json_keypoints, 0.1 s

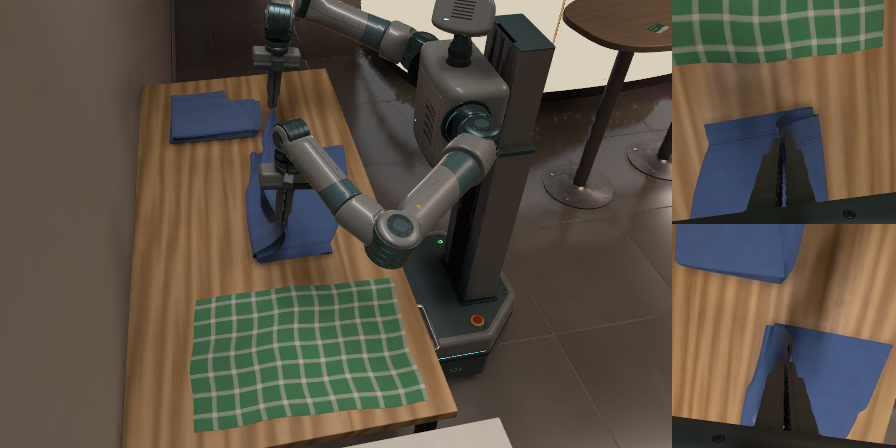R 549 -150 1014, 14 0 -99, -99 1 -14, 3. L 583 259 920, 14 0 -99, 99 -1 14, 5. Base. Camera 682 1399 1972, -15 -71 -68, -98 20 0
{"right": {"points": [532.1, -150.6, 1132.5, 560.4, -150.4, 1015.3, 538.0, -150.3, 1012.1]}, "left": {"points": [566.2, 260.0, 1039.1, 595.6, 259.4, 922.1, 570.6, 259.6, 918.6]}, "base": [0.0, 0.0, 0.000]}

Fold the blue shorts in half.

{"right": {"points": [533.4, -150.5, 1132.1, 560.5, -150.4, 1014.7, 540.1, -150.3, 1011.8]}, "left": {"points": [567.3, 260.0, 1038.6, 596.1, 259.4, 921.5, 571.8, 259.7, 918.1]}, "base": [-9.2, 0.0, 0.000]}
